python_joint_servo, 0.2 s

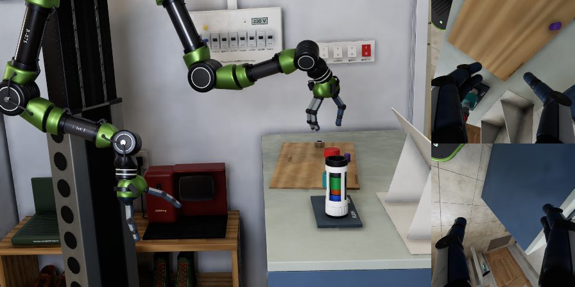R joints -25 -31 103 -17 -74 -21, 296 -145 878, 47 28 -83, 42 76 50, 126, tips 0 -75 146, 12 74 147, -12 74 147. L joints 13 15 92 -28 -78 -135, 579 387 1069, 1 0 -100, 51 86 0, 71, tips 0 45 146, 12 -44 146, -12 -43 146. Torso joints 840. Base. Camera 1343 -1286 1500, -57 78 -26, 82 57 -5
right.servo_j([-0.442, -0.540, 1.797, -0.298, -1.300, -0.373])
right.gripper.move(0.126)
right.move_thumb(0.000, -0.075, 0.146)
right.move_index(0.012, 0.074, 0.147)
right.move_middle(-0.012, 0.074, 0.147)
left.servo_j([0.227, 0.261, 1.603, -0.492, -1.363, -2.348])
left.gripper.move(0.071)
left.move_thumb(0.000, 0.045, 0.146)
left.move_index(0.012, -0.044, 0.146)
left.move_middle(-0.012, -0.043, 0.146)
torso.move(0.840)
base.move(0.000, 0.000, 0.000)

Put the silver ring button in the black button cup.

left.servo_j([0.370, 0.233, 1.613, -0.470, -1.330, -2.393])
left.gripper.move(0.072)
left.move_middle(-0.012, -0.044, 0.146)
